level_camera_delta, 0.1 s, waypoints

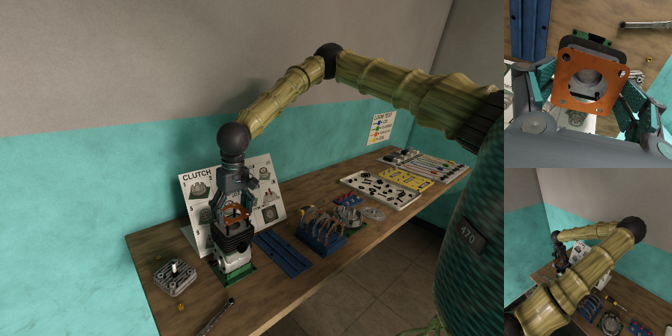R -42 419 594, 0 100 0, -80 0 -59, 89. Base. Camera 642, 2 41 91, 100 -4 0

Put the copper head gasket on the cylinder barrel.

R501523499500499500496 B500500500
